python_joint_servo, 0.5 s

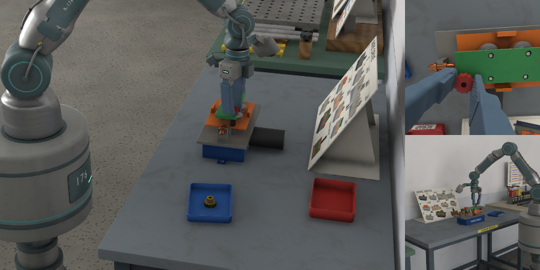R joints -23 30 101 0 48 41, 537 213 147, 0 0 -100, 30 95 0, 26. Torso joints 208. Base. Camera 867 -1450 941, -22 86 -46, 97 25 2
arm.servo_j([-0.400, 0.531, 1.761, -0.006, 0.845, 0.713])
arm.gripper.move(0.026)
torso.move(0.208)
base.move(0.000, 0.000, 0.000)

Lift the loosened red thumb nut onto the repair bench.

arm.servo_j([-0.402, 0.509, 1.798, -0.007, 0.837, -0.496])
arm.gripper.move(0.000)
